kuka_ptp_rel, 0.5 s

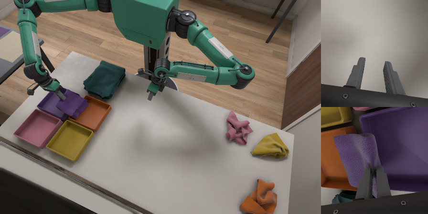R joints 97 50 -114 93 -69 59 -146, 622 -264 98, 0 34 -94, -1 -94 -34, 8. L joints 80 64 -79 135 82 -81 -18, 442 219 183, 18 -18 -97, -98 -3 -17, 33. Torso joints 609. Base. Camera 959 462 1049, -47 -17 -86, -40 91 4

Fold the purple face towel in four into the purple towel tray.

R: PTP_REL {A1 -2.32, A2 3.81, A3 0.98, A4 -2.72, A5 3.47, A6 0.16, A7 -7.98}
R: GRIP(6.1)
L: PTP_REL {A1 -0.30, A2 0.01, A3 -0.22, A4 -0.03, A5 -0.42, A6 0.26, A7 -0.03}
SET_torso({t1 2.8})
